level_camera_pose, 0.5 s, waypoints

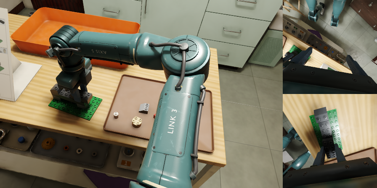R -164 522 414, 0 100 1, 33 -1 94, 30. L -368 372 208, 0 100 0, -98 0 -19, 110. Base. Camera 589, 5 78 63, 100 -7 0
R459630353500600501533499594030 L408593302500600500402500481110 B500500500

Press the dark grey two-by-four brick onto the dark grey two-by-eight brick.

R459634353499600500533500594000 B499500500
